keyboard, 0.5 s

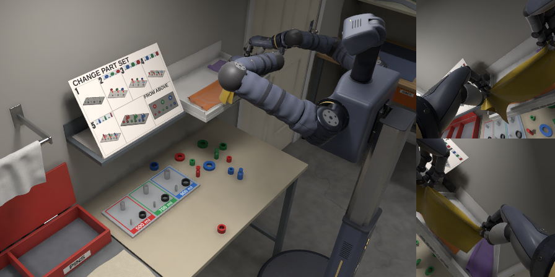R 208 887 1706, -41 89 20, -84 -46 28, 0, tips 16 39 124, 21 51 126, 4 47 125, -12 47 122, -27 49 110. L 127 888 1547, -41 89 20, 75 45 -49, 0, tips 15 -45 122, 22 -56 126, 5 -54 125, -13 -48 122, -27 -50 109. Base. Camera 1431, 3 62 79, 100 -4 0

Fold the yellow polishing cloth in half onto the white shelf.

-
